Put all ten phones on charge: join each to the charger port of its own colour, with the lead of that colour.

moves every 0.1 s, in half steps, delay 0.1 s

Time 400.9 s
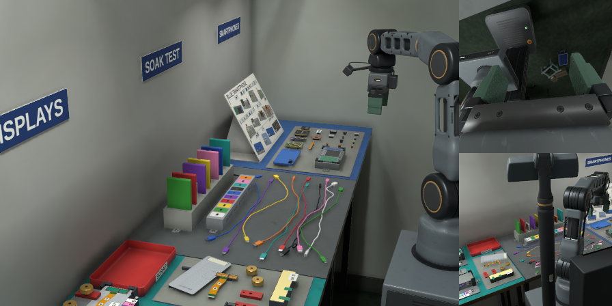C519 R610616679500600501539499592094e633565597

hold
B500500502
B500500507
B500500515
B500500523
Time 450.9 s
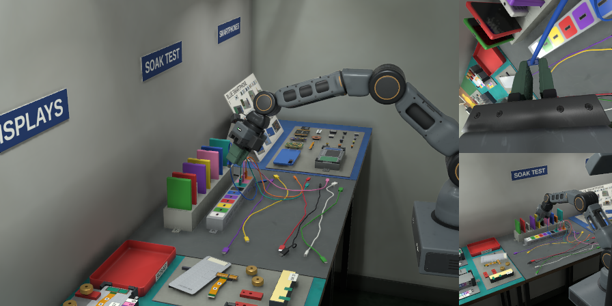C519 R504654670450587493559539570013e608590652

R517552570548460495500
R513566565548464495500
R510582551538472496500
R507590535526480497500
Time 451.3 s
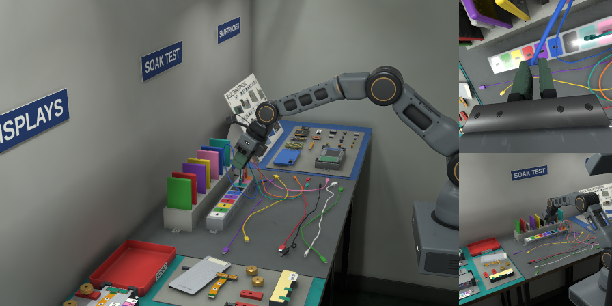C519 R507667684452587511536508593013e606594655

R505576519
R502552508504498499500
R502524501
R500506500
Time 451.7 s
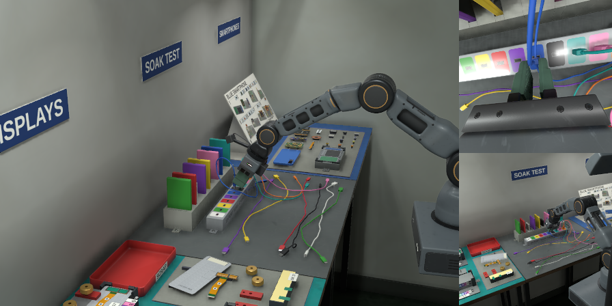C519 R508681688453587515529500596013e603598657

hold
hold
R500504500
R500508500
R498508501
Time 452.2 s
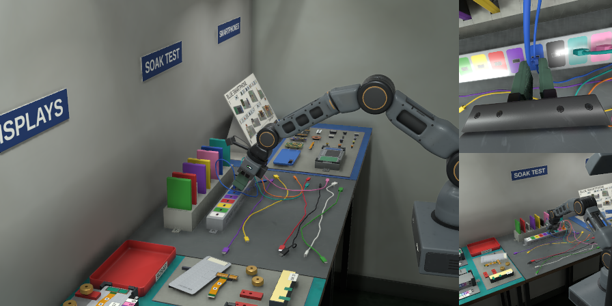C519 R508682688453587515530500596013e603599657

R500508500
R500508500
R500512500
R500518500
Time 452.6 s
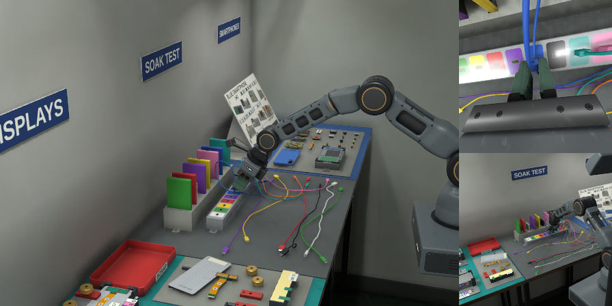C519 R508683688452586515530500595013e602599657

R502524501499500496500
R504532501498500494500
R505536503498500492500
R507536502
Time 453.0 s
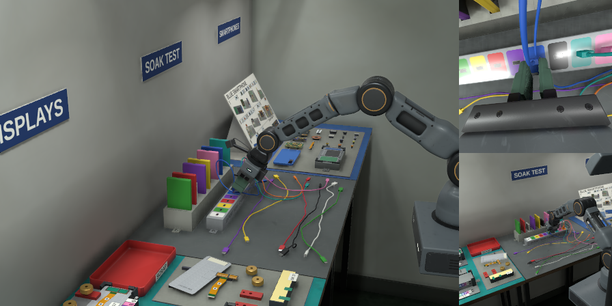C519 R507684688450586515529500596013e602600657

hold
R505536503
hold
R505532503
R504508501498502492500
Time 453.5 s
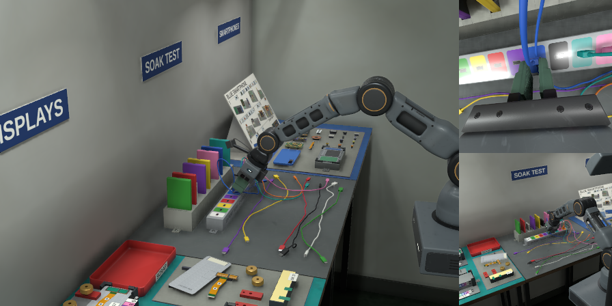C519 R507684688450586515529500596013e602600657

R504482499498502494500
R496460486
R490446470
R485460450
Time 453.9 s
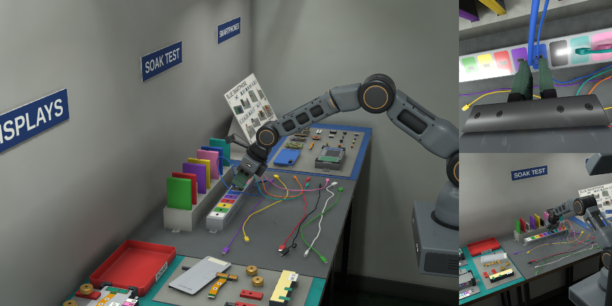C519 R507676685453587515530500595013e604596655

R480482441
R485494459
hold
R501500502
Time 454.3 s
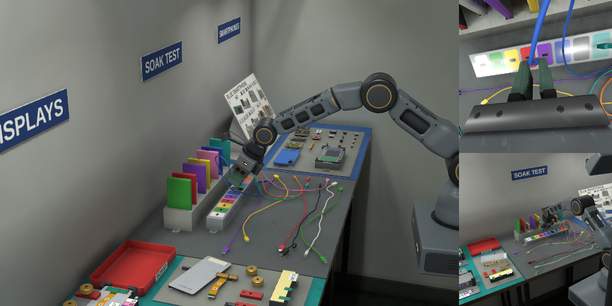C519 R504674676453587515530500595013e603596651

hold
hold
hold
R504520515
R508540529
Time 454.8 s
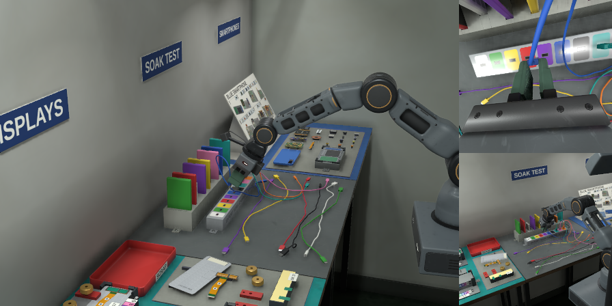C519 R504674677452587515530500595013e603596652

R511544534
R510532530
R509520525
R508512521
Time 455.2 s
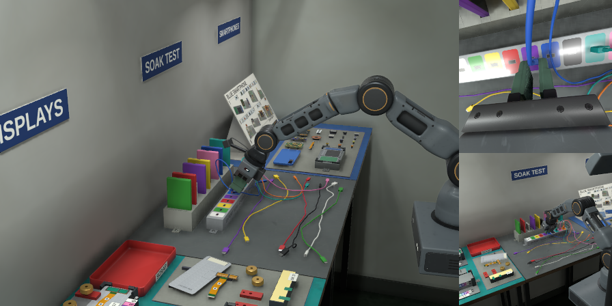C519 R506682684452587515530500595013e602599655

R508504523
R508502523
R506500523
R506500521
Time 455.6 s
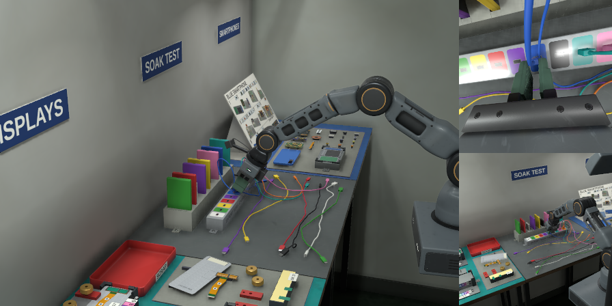C519 R508683688452587514530500595013e602599657

R507500517
R505498511
R500496500
R495494491
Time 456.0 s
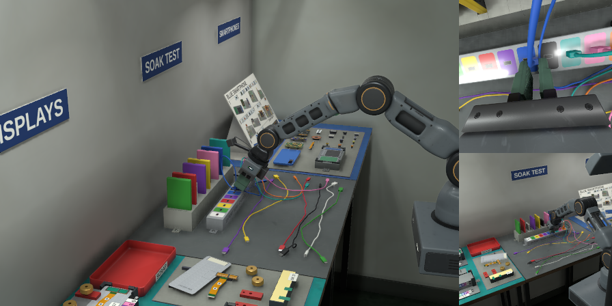C519 R509683692453587515530500595013e603599659

R493492483
R495492483
R497496490
R499500496
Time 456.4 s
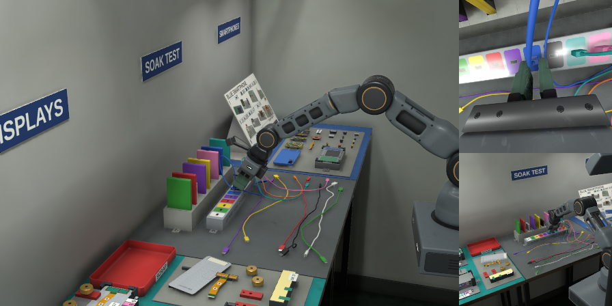C519 R508682688453587515530500595013e603599657

hold
hold
R501506502
R501510502
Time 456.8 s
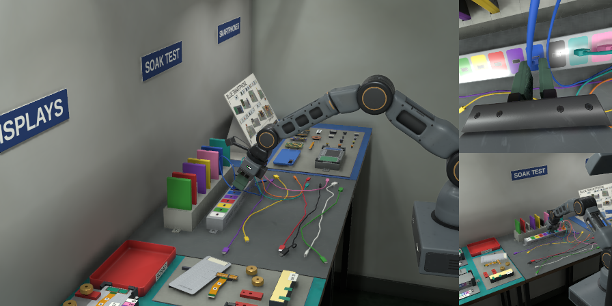C519 R508682688453587515530500595013e603599657

R500510500
R500510500
R500512500
R500516500499500498500
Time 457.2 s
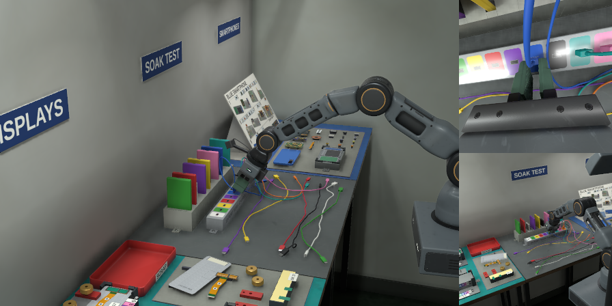C519 R508684688452587515530500595013e602600657

R500522500
R500526500499500496500
hold
R502518499
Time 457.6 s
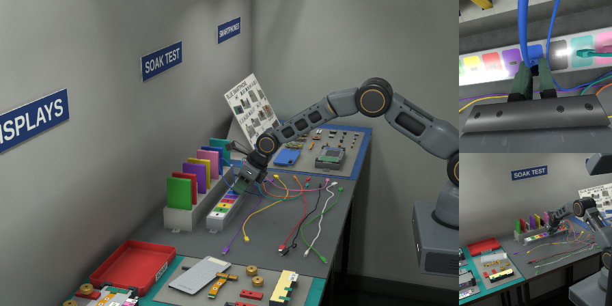C519 R508686688452587515530500595013e601601657

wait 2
R502510499499500498500
R502502499500500500510
R502500499500500500507
hold
